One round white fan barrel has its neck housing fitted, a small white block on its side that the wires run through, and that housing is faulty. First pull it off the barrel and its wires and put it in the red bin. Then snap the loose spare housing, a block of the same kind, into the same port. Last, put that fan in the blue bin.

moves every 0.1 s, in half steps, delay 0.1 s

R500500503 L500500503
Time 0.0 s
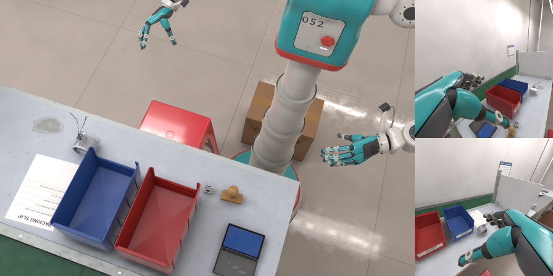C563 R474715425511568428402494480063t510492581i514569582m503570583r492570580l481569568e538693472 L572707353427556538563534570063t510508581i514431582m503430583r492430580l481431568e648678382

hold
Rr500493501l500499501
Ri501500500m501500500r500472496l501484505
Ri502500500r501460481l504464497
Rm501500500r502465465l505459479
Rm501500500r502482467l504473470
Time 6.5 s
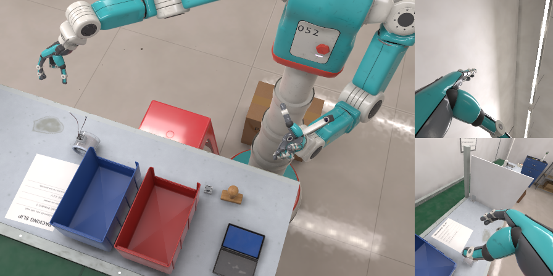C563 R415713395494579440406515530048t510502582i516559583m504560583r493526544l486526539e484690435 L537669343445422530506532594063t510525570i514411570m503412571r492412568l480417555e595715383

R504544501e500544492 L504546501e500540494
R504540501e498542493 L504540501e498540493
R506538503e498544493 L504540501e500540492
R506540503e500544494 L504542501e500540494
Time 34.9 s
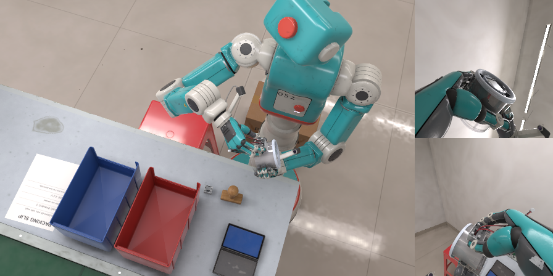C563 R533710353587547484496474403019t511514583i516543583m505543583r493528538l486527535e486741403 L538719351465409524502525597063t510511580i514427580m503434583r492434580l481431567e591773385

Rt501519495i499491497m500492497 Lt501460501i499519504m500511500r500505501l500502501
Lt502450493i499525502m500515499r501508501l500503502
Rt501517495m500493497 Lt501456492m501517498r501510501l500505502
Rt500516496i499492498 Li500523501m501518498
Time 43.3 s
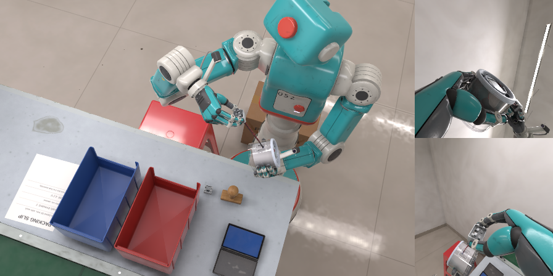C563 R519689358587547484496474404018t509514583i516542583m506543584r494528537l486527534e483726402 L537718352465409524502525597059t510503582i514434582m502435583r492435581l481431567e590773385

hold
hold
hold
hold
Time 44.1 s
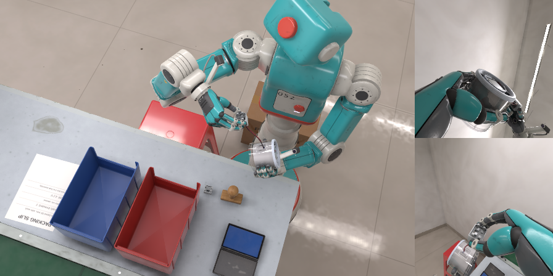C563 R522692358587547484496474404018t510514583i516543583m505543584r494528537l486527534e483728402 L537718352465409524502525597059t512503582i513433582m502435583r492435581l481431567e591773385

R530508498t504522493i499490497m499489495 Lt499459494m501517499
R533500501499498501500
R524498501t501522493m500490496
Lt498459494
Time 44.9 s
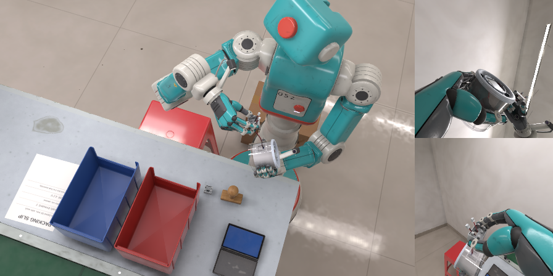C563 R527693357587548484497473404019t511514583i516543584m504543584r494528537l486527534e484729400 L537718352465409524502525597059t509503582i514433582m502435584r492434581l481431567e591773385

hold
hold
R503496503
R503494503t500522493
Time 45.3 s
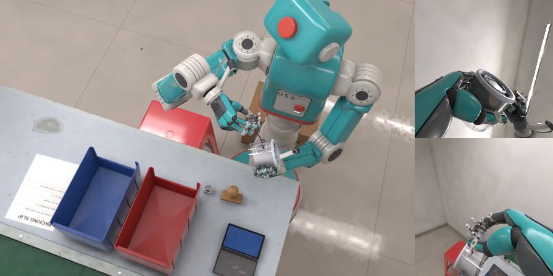C563 R527693357586548484497473404019t510514583i516543584m504543584r494528537l486527534e484729400 L537718352465409524502525597059t509503582i514433582m502435584r492434581l481431567e591773385

R501490504
R500490506
R499490504
R500490503
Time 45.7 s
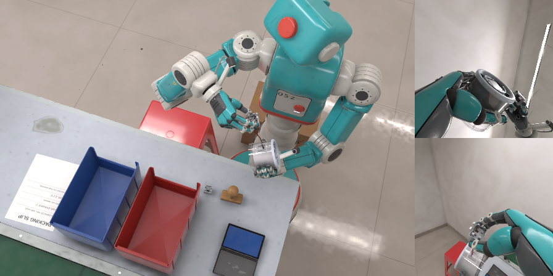C563 R527691358587548484497473404019t509514583i516543584m504543584r494528537l486527534e484727400 L537718352465409524502525597059t509503582i514433582m502435584r492434581l481431567e591773385

R503492503
R501494504
R501492504
R500492503
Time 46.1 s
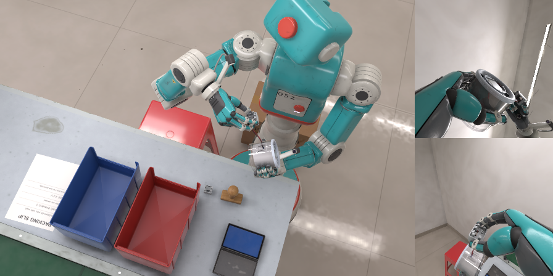C563 R526690358586548484497473404019t508514583i516543584m504543584r494528537l486527534e484726400 L537718352465409524502525597059t509503582i514433582m502435584r492434581l481431567e591773385

R500492503
R501492504
R501492504
R501492504
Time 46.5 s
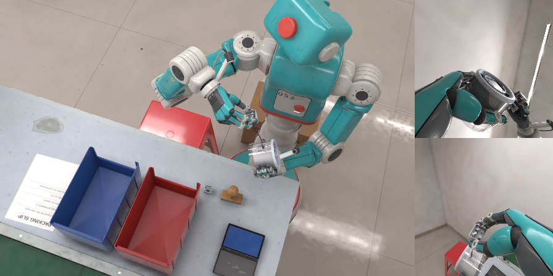C563 R526688358586548484497473404019t508514583i516543584m504543584r494528537l486527534e484725400 L537718352465409524502525597059t509503582i514433582m502435584r492434581l481431567e591773385

R501492504
R501490504
R500488503
R499488504t504522494m500488495
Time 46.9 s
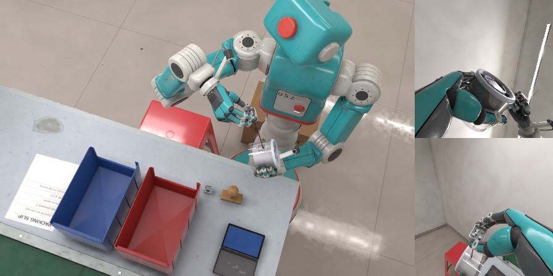C563 R525687359586548484497473404019t507515583i516543584m504544584r494528537l486527534e484724400 L537718352465409524502525597059t509503582i514433582m502435584r492434581l481431567e591773385

R500488506t505523493i498489497 Lt501459494m501519499
R504500501t506525491i498488496m499487494
Rt507526491m499486494
L504500501
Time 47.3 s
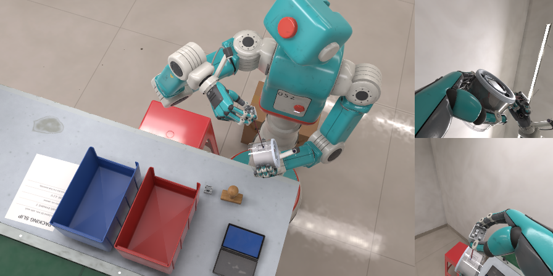C563 R525686359586548484497473404019t508514583i516543584m504543584r494528537l486527534e484723399 L537718352465409524502525597059t509503582i514433582m503435584r492434581l481431567e590773385

Rm500487494
hold
hold
R506510500500502500500t504528489i498487495m499486493
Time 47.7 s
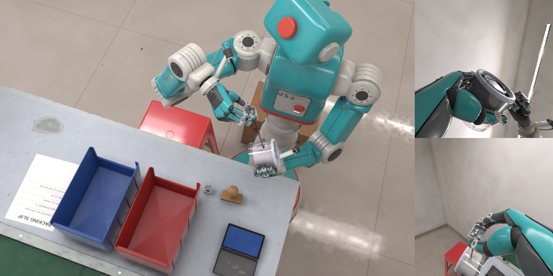C563 R525686359586548484497473404019t509514583i516543584m505543584r494528537l486527534e484724399 L537718352465409524502525597059t509503582i514433582m503435584r492434581l481431567e591773385

R511522497
R510526493
R505526489t504522493i498490497m498489495
R498522484
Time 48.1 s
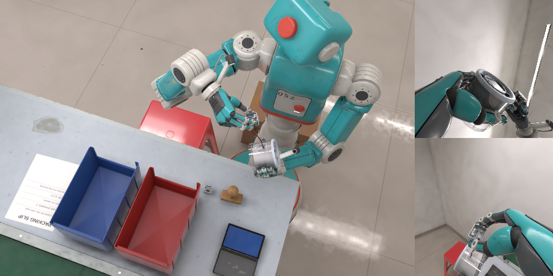C563 R526691357586548483496473404018t509514583i517542583m506543584r494528537l486527534e484726400 L537718352465409524502525597059t509503582i514433582m503435584r492434581l481431567e591773385

R494516480
R496508487t503523493i497490497
hold
hold
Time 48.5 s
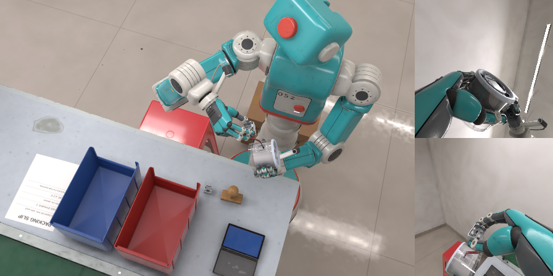C563 R525694354586548484496473404019t510514583i516543584m505543584r494528537l486527534e484729400 L537718352465409524502525597059t509503582i514433582m503435584r492434581l481431567e591773386

R504498501
hold
R501498501
R500494503
R500492503
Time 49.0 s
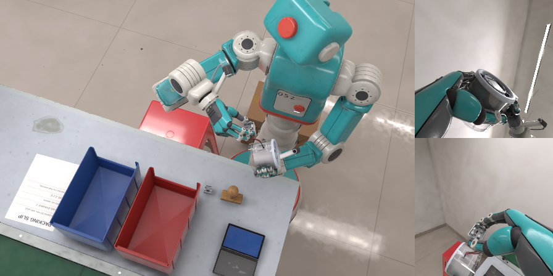C563 R525694354586548484496473404019t510514583i516543584m505543584r494528537l486527534e484729400 L537718352465409524502525597059t509503582i514433582m503435584r492434581l481431567e591773386

R500490503 Lt502459494i500521502m500519498
R500490503
R500490503
R500492503t501523493
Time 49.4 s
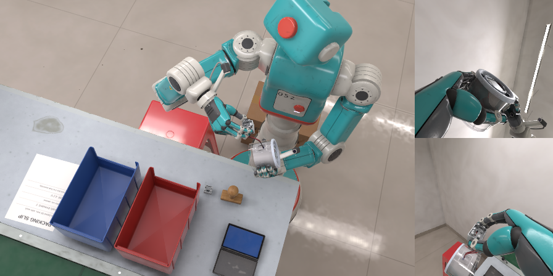C563 R524692354586548484496473404019t510514583i516543584m505543584r494528537l486527534e484728399 L537718352465409524502525597060t510503582i514433582m502435584r492434581l481431567e591773386

R500492503
R501492501
R501494501 Li500520501m501517498
R500494503
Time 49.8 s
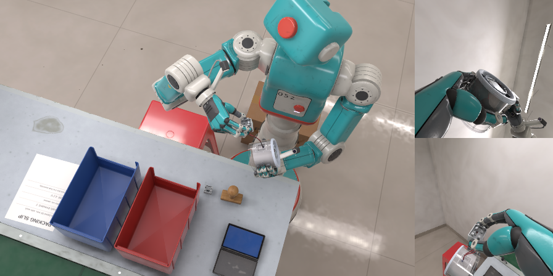C563 R523690354586548484496473404019t509514583i516543584m505543584r494528537l486527534e485726399 L537718352465409524502525597059t510504582i514434582m502436584r492435581l481431567e591773386

R500492503
R500492503
R501492501
R499492501
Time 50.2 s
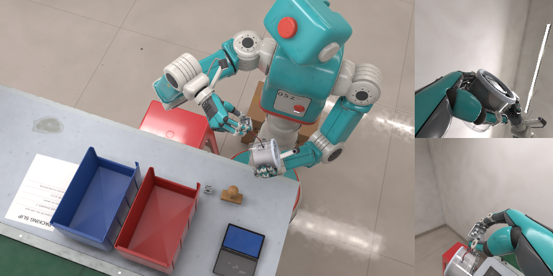C563 R523689354586548484496473404019t509514583i516543584m505543584r494528537l486527534e485725399 L537718352465409524502525597059t510504582i514434582m502435584r492435581l481431567e591773386

R499492501
R500490503
R500488503
R497488503
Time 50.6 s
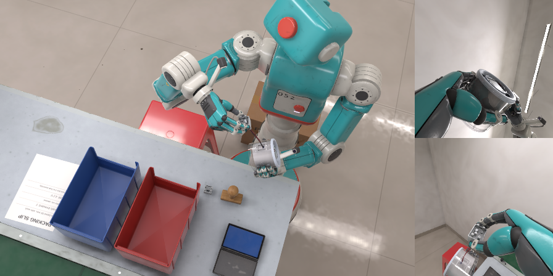C563 R522687354586548484496473404019t509514583i516543584m505543584r494528537l486527534e485724398 L537718352465409524502525597059t510504582i514433582m502435584r492435581l481431567e591773386

R497488503t503524492
R504502501t504527490i499489496m498488494
Rt505527490m498487494
Rm499487494 L504500501
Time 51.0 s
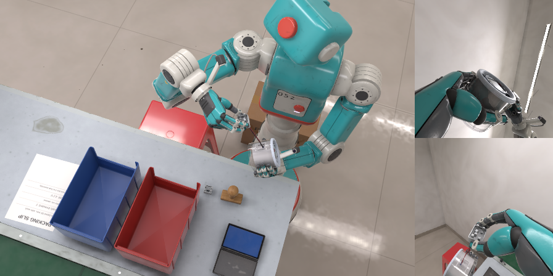C563 R522687354586548484496473404019t507514583i516542584m504543584r494528537l486527534e485724398 L537718352465409524502525597059t510504582i514433582m502435584r492435581l481431567e590773386

hold
hold
hold
Rt505528489i498488496m499486494
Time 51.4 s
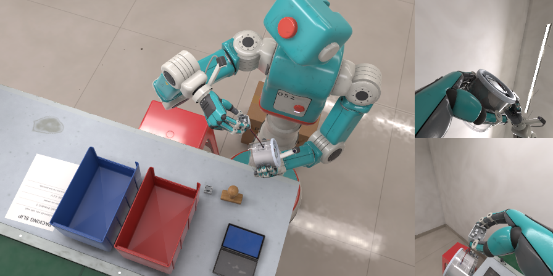C563 R522687354586548484496473404018t508514583i517542583m504543584r494528537l486527534e485724398 L537718352465409524502525597059t510504582i514433582m502435584r492435581l481431567e590773386

R506500503
R509510503t506528489
R513520501i497488496
R516526504501500499500m501487494 Lt500459494i499520501m501518498
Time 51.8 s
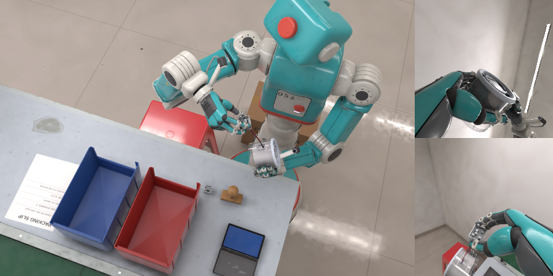C563 R522688354586548484496473404018t509514583i517543584m502543584r494528537l486527534e485725399 L537718352465409524502525597059t510504582i514433582m502435584r492435581l481431567e591773386

R516524510t503522493i498490497m501490496
R513518518t501522493
R510512524
R509512528
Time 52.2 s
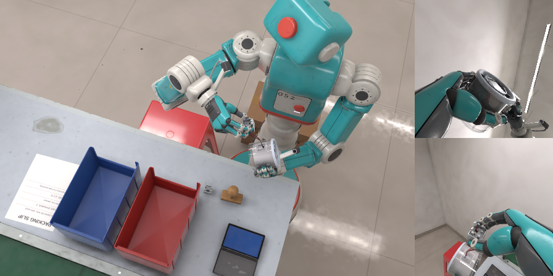C563 R525693356587547484496474404019t511514583i517543584m503543584r494528537l486527534e483729402 L537718352465409524502525597059t509504581i514434582m503436584r492435581l481431567e591773386

R508510524
R505506515
R504500507
hold
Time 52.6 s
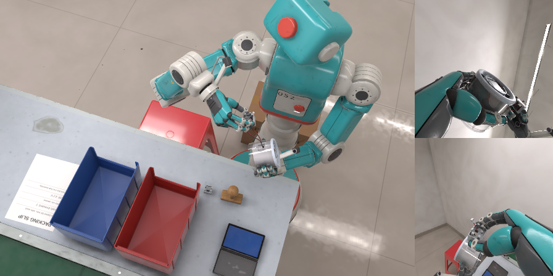C563 R525695360587547484496474404019t510514583i517543584m503543584r494528537l486527534e482731404 L537718352465409524502525597059t509504582i514434582m503436584r492435581l481431567e591773385

hold
hold
hold
Rt500522493
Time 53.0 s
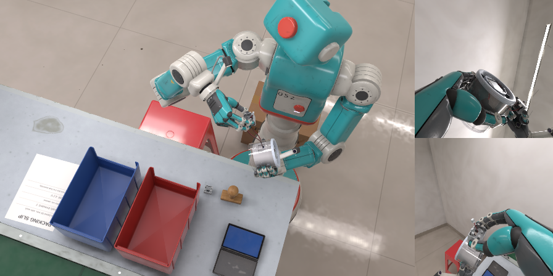C563 R525695360587547484496474403019t510514583i517543584m503543584r494528537l486527534e482731404 L537718352465409524502525597059t509504581i514434582m503436584r492435581l481431567e591773385

hold
R503498503 Lt503458494m501517498
R501494504
R499492504
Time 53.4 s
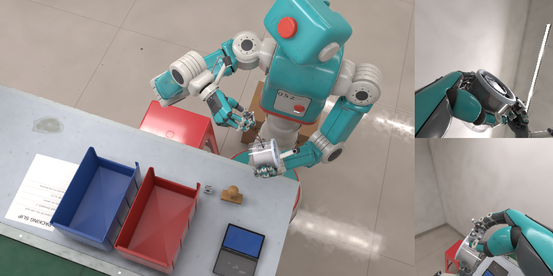C563 R525695360587547484496474403019t508515583i517543584m503544584r494528537l486527534e482730404 L537718352465409524502525597059t509504582i514434582m503436584r492435581l481431567e591773385

R499490504t504522493m500488494
R500490506
R500492506
R500494506
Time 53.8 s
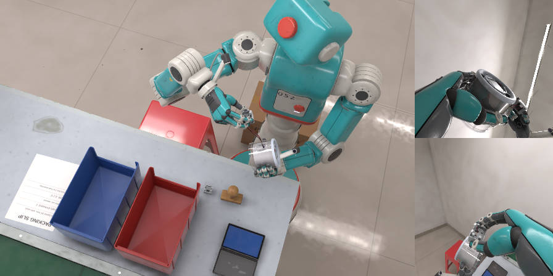C563 R524693361587547484496474403019t508515583i517543584m504543584r494528537l486527534e482729404 L537718352465409524502525597059t510504582i514434582m503436584r492435581l481431567e591773385

R500494506
R500492506
R501492504i497489496m500489495
R501494504
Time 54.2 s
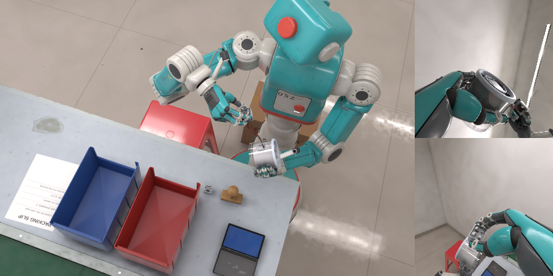C563 R524692362587547484496474404019t509515583i517543584m504543584r494528537l486527534e482728404 L537718352465409524502525597059t511504582i514433582m503435584r492435581l481431567e591773385

R501494504
R499492504
R499492504
R500492506
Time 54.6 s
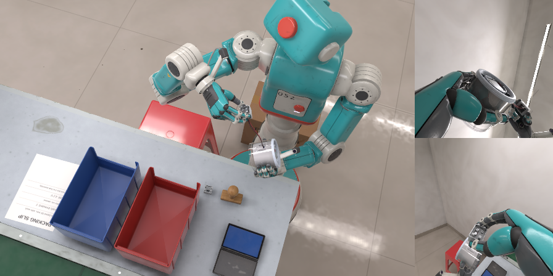C563 R523691362587547484496474403019t509515583i515543583m504543584r494528537l486527534e482727404 L537718352465409524502525597059t511504582i514433582m503435584r492435581l481431567e591773385

R500492506
R500490506
R499490507 Lt500459493r501510501
R499488507i499489497
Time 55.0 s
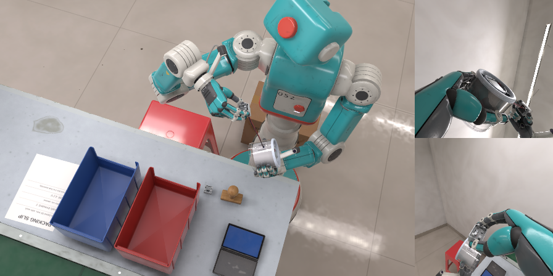C563 R522689363587547484496474403019t508515583i515543583m504543584r494528537l486527534e482726404 L537718352465409524502525597059t511504582i514433582m503435584r492435581l481431567e591773385

R499488507t504525491i499488496m499487494
R504500501t505527490i498487496m499486494 L504498501
Rt506528489i498486495m499485493
hold
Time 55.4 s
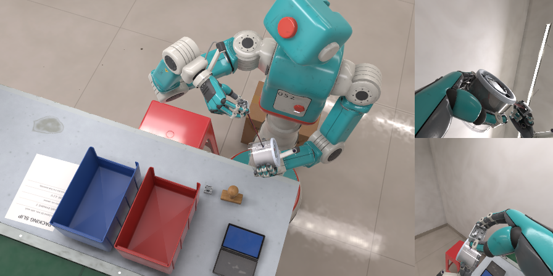C563 R522689363587547484496474403019t508515583i516543584m503544584r494528537l486527534e482726404 L537718352465409524502525597059t510504582i514434582m503436584r492435581l481431567e590773386

hold
Rt504528489
hold
hold
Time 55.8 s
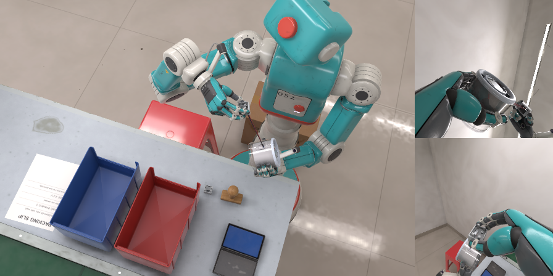C563 R522689363587547484496474403018t509515583i516543584m501543583r494528537l486527534e482726404 L537718352465409524502525597059t510504581i514434582m503436584r492435581l481431567e590773385

R504504499
R510514496499500501500
R514520491
R514522488t503524492i497488496m502488495
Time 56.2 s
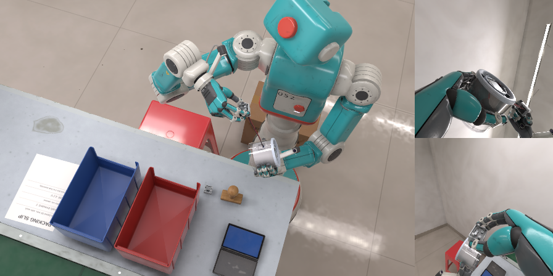C563 R523690363587547484496474404018t509515583i516543584m501543583r494528537l486527534e482727404 L537718352465409524502525597059t509504582i514434582m503435584r492435581l481431567e590773386

R507520487t502522493
R495518485i498489497m502489496
R488516483
R487514482
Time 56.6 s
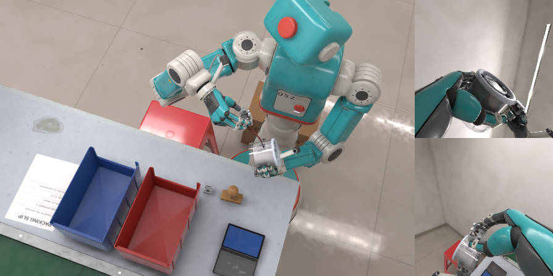C563 R523694360587547484496473404019t509514583i515543584m504543584r494528537l486527534e482730404 L537718352465409524502525597059t509504581i514434582m503436584r492435581l481431567e591773386

R493508487
R499502496
hold
hold
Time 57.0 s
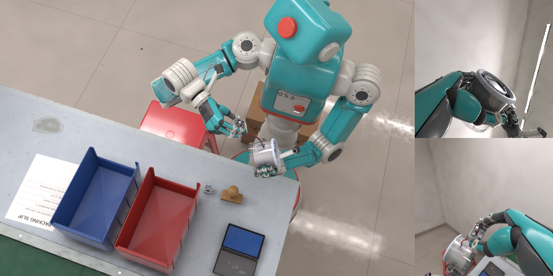C563 R521697357587547484496474404019t508515583i516543584m505544584r494528537l486527534e483732404 L537718352465409524502525597059t510504581i514434582m503436584r492435581l481431567e591773386

hold
hold
hold
hold
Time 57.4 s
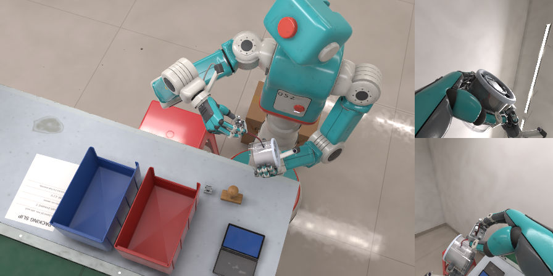C563 R521697357586547484496474404019t508515583i516543584m505544584r494528537l486527534e483732404 L537718352465409524502525597059t510504582i514434582m503435584r492435581l481431567e591773386

R501496501
R499494501t504522493m499488494
R496492504
R496490504
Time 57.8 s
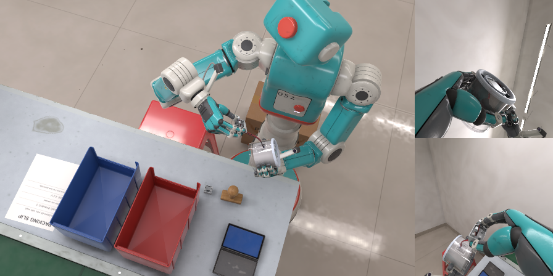C563 R521696357586547484496473404019t508515583i516543584m505544584r494528537l486527534e483731404 L537718352465409524502525597059t509504581i514434582m503436584r492435581l481431567e591773386

R499492504 Lt503459494r500509501
R499492504
R499492504
R499494504
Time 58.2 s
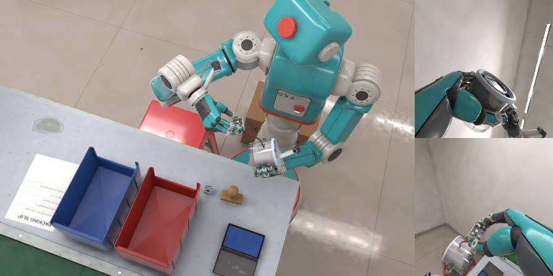C563 R519694357586548484496474404019t509514583i516543584m505543583r494528537l486527534e483730404 L537718352465409524502525597059t510504582i514434582m503436584r492435581l481431567e591773386

R500494503
R500494503
R499494504
R497494503
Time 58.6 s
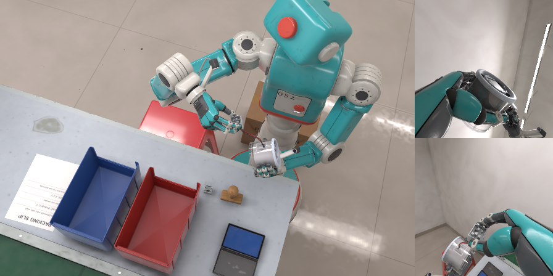C563 R518693357586547484496474404019t509514583i516543584m505543583r494528537l486527534e482729403 L537718352465409524502525597059t511504582i514434582m503436584r492435581l481431567e591773386

R497494503
R499494504 Lt499459494m500517499
R499492504
R499492504
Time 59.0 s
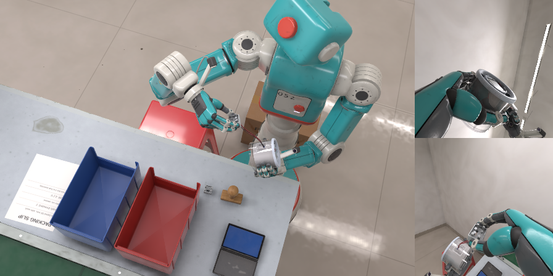C563 R517692358586547484496474404019t509514583i516543584m505543583r494528537l486527534e482728404 L537718352465409524502525597059t511504582i514434582m503436584r492435581l481431567e591773386

R497490503
R496490504
R494490506
R494490506
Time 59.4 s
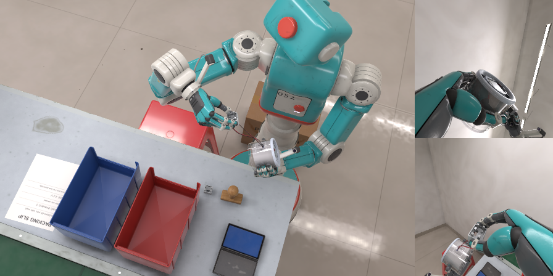C563 R516691358586548484496474404019t509514583i516543584m505543583r494528537l486527534e482727403 L537718352465409524502525597059t509504581i514434582m502436584r491435581l481431567e590773386

R496488504
R496490504t503525491i498488496m498488495
R506502500t504527489i498487495m498486494
hold
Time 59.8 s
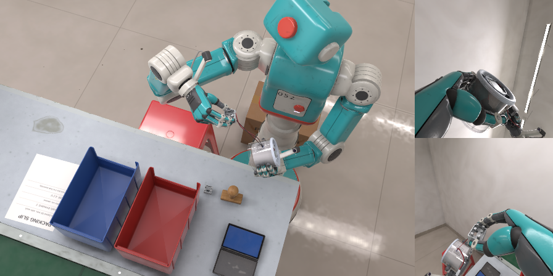C563 R515689359586547484496474404019t509515583i515543584m504543584r494528537l486527534e482726403 L537718352465409524502525597059t508504581i514434582m502436584r491435581l481431567e590773386

hold
R503498503t503527490
hold
hold
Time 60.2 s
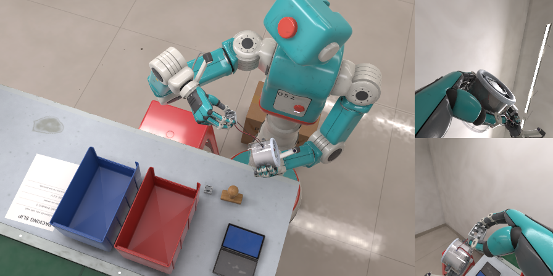C563 R515690358586547484496474404018t510515583i515544584m504543584r494528537l486527534e482727403 L537718352465409524502525597059t509504581i514434582m502436584r491435581l481431567e590773386

hold
Lt503458494m501517498
hold
hold
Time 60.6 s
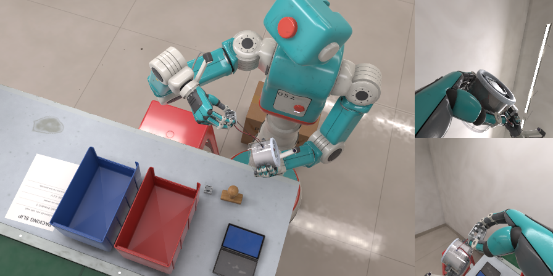C563 R515690358586547484496474404019t509515583i515544584m504543584r494528537l486527534e482727403 L537718352465409524502525597059t509504582i514434582m502436584r491435581l481431567e590773386

R508506500
R517514497
R523520497
R524522495t502522493i500490497m500489495
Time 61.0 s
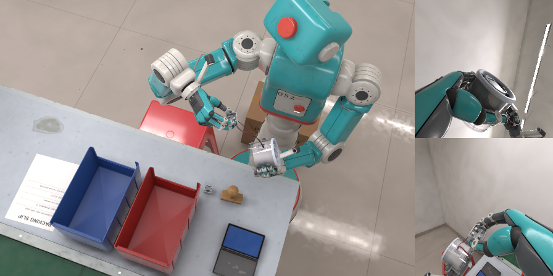C563 R517691358586547483496473404019t509515583i515543584m504543584r494528537l486527534e482728403 L537718352465409524502525597059t510504582i514433582m502435584r491435581l481431567e591773386

R525516494t501522493
R530506495
R532496495i498490497
R532490492
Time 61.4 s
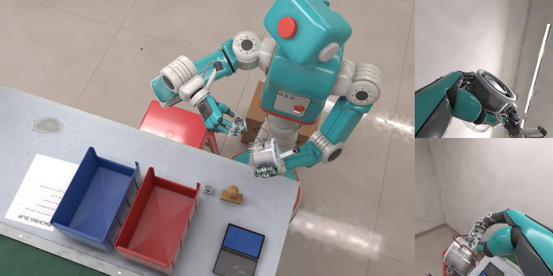C563 R522695357586547483496473404019t508515583i517543584m505544584r494528537l486527534e483730402 L537718352465409524502525597059t510504582i514434582m502436584r491435581l481431567e591773386

R532488492
R531488494t504522493m499488495
R523492497
R514496500
